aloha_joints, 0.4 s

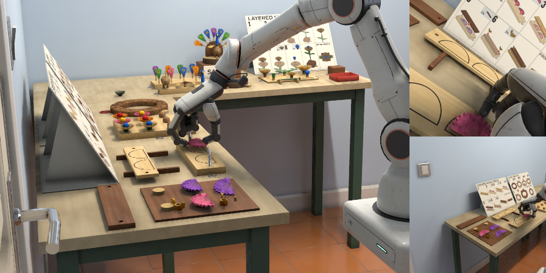R joints 59 22 96 29 56 -98, 486 -454 20, 1 0 -100, 100 -3 1, 24, tips 24 36 154, 24 98 156, 9 63 90, -14 60 80, -31 60 72. Torso joints 340. Base. Camera 905 1393 562, -23 -94 -26, -97 24 -3
[1.021, 0.385, 1.673, 0.500, 0.977, -1.704, 0.17, 0.024, 0.036, 0.154, 0.024, 0.098, 0.156, 0.009, 0.063, 0.090, -0.014, 0.060, 0.080, -0.031, 0.060, 0.072, 0.340, 0.000, 0.000, 0.000]

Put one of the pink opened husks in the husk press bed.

[1.025, 0.375, 1.704, 0.520, 0.940, -1.687, 0.17, 0.024, 0.036, 0.154, 0.024, 0.098, 0.156, 0.009, 0.063, 0.089, -0.015, 0.061, 0.079, -0.030, 0.060, 0.073, 0.341, 0.000, 0.000, 0.000]
